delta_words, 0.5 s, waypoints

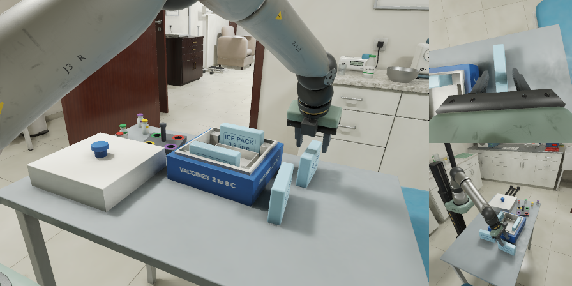R 257 288 662, 24 89 39, 86 -1 -51, 53. Camera 1190, 1 40 91, 100 -3 0

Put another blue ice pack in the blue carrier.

R right 5 down 22 away 7 tipaway 0
